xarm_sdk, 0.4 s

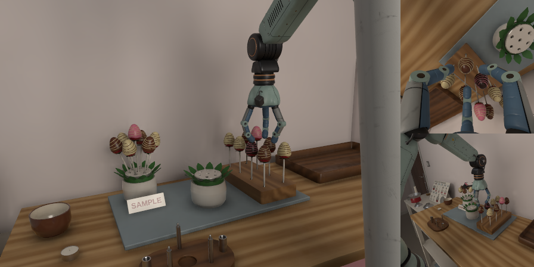R 493 -28 206, 1 1 -100, 94 33 1, 53, tips 0 -36 147, 29 17 147, -29 17 147. Base. Camera -235 445 415, 91 -35 -22, -37 -93 -5
arm.set_servo_cartesian([492.7, -27.9, 206.4, 179.5, -0.3, 109.5])
arm.set_gripper_position(317)
arm.move_thumb(0.0, -36.2, 146.6)
arm.move_index(29.2, 16.8, 146.6)
arm.move_middle(-29.1, 16.8, 146.6)
base.move(0.0, 0.0, 0.0)

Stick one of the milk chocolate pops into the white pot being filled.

arm.set_servo_cartesian([491.2, -28.8, 196.8, 179.8, 0.1, 109.5])
arm.set_gripper_position(309)
arm.move_thumb(0.0, -34.5, 146.8)
arm.move_index(29.6, 16.9, 146.8)
arm.move_middle(-29.5, 16.9, 146.8)
base.move(-0.3, -0.2, 0.0)
